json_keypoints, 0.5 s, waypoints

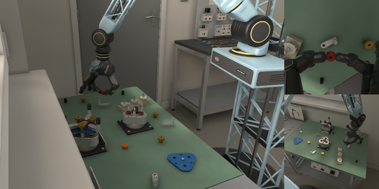R 714 -150 67, 4 -3 -100, 83 -56 4, 17, tips 0 -23 158, 30 106 171, 0 17 160, -30 94 176. Base. Camera 792 1020 562, -21 -89 -40, -98 22 2
{"arm": {"points": [709.9, -146.9, 186.4, 698.8, -139.5, 65.7, 729.6, -160.3, 67.4], "thumb": [0.0, -23.2, 157.5], "index": [30.3, 105.9, 171.3], "middle": [0.0, 17.3, 159.7], "ring": [-30.3, 94.0, 176.0]}, "base": [0.0, 0.0, 0.000]}

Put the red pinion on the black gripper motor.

{"arm": {"points": [660.1, -44.1, 218.9, 653.3, -40.8, 98.6, 673.3, -50.9, 99.3], "thumb": [0.0, -20.1, 156.4], "index": [30.3, 98.4, 175.0], "middle": [0.0, 12.2, 157.4], "ring": [-30.3, 94.0, 175.9]}}
